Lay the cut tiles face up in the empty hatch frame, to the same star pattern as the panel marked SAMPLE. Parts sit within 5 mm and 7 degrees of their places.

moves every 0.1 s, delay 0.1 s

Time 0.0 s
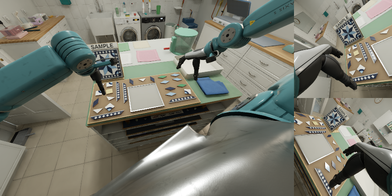C551 R553578355500600500445500583096t515488623i521606624m504606625e592480291 L446577331500600500556500417096t515512623i521394624m504394625e409544259 E466551

hold
R500503500 L500503500e501507501
R500509500e497507502 L500509500e503524502
R500518500e495514503 L500518501e506540503
R500525501e495519505 L500525501e506547504
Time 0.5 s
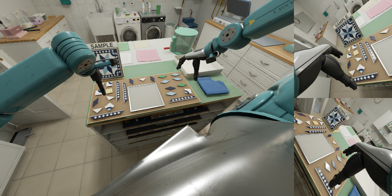C551 R553579355500600500445500583096t515488623i521606624m504606625e591479291 L447578330500600500556500417096t515512623i521394624m504394625e409546259 E466551

R499528501e497523505 L500529501e506547503
R499524501e498522502 L500525500e505541504
R500522500e499522501 L500523500e505539504
R501521499e498520500 L500521500e506536504
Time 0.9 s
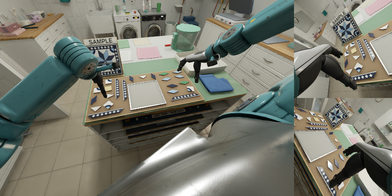C551 R554580353500600500445500583096t515488623i521606624m504606625e591479291 L448579328500600500556500417096t515512623i521394624m504394625e413555258 E466551

R500519500e498519499 L500520500e506534505
R500518500e497519498 L500518500e507535505
R500515499e495517495 L500514499e509534507
Re496510495 L501507499e511526505
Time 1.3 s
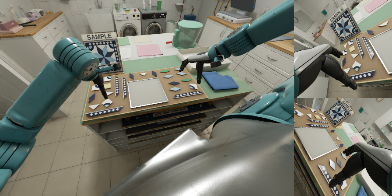C551 R556580350500600500445500583096t515488623i521606624m504606625e592478288 L450579326500600500556500417096t515512623i521394624m504394625e417561258 E466551

Le508513502
hold
hold
hold
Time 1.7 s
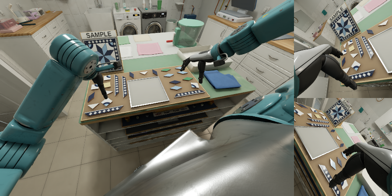C551 R557578349500600500445500583096t515488623i521606624m504606625e592478286 L450577325500600500556500417096t515512623i521394624m504394625e421566259 E466551

hold
B501499497
B506493487
B513485471
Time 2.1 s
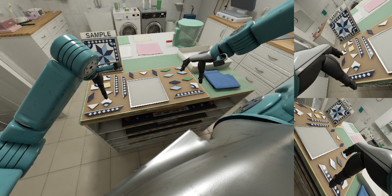C551 R557578349500600500445500583096t515488623i521606624m504606625e592478286 L450577325500600500556500417096t515512623i521394624m504394625e421566258 E466551

B520476455
B525469443
B528465436
B528465433
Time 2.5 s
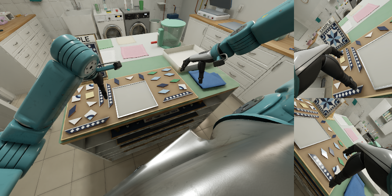C551 R557578349500600500445500583096t515488623i521606624m504606625e590478285 L450577325500600500556500417096t515512623i521394624m504394625e419566254 E466551

B527466436
B524470444
B519477456
B512486471
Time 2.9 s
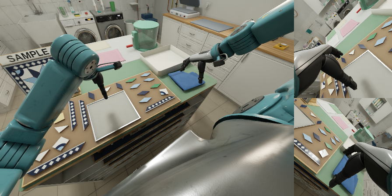C551 R557578349499600500445500583096t515488623i521606624m504606625e590478285 L450577325500600500556500417096t515512623i521394624m504394625e419566255 E466551

hold
hold
hold
hold
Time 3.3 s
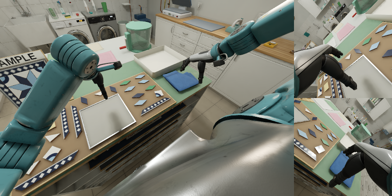C551 R557578349500600500445500583096t515488623i521606624m504606625e592478286 L450577325500600500556500417096t515512623i521394624m504394625e421566259 E466551

hold
hold
hold
E502500
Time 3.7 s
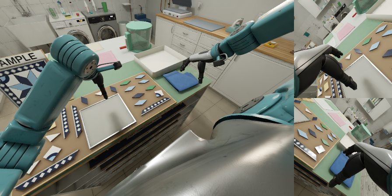C551 R557578349500600500445500583096t515488623i521606624m504606625e592478286 L450577325500600500556500417096t515512623i521394624m504394625e421566258 E466551

E519499
E549496
E581494
E603492
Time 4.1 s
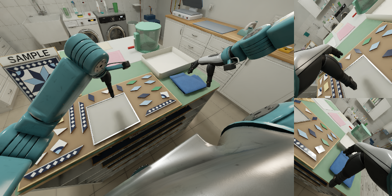C551 R570578342500600500455500589096t515488623i521606624m504606625e598478275 L461577330500600500546500411096t515512623i521394624m504394625e425566267 E473551

E605492
E586493
E553496
hold
